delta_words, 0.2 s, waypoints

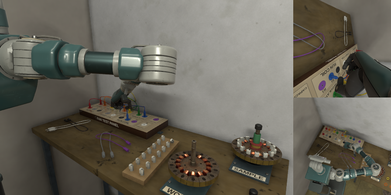R -127 317 890, 22 85 47, -96 11 26, 12, tips 18 28 107, 17 66 108, 6 43 74, -10 40 66, -21 39 59. Base. Camera 439, -1 28 96, 100 3 0

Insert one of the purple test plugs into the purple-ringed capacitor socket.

R right 1 down 1 near 14 tipnear 8 ccw 5 tipright 1 open 1t500500500i500501500m499500500r500500500l500500500 B500500500
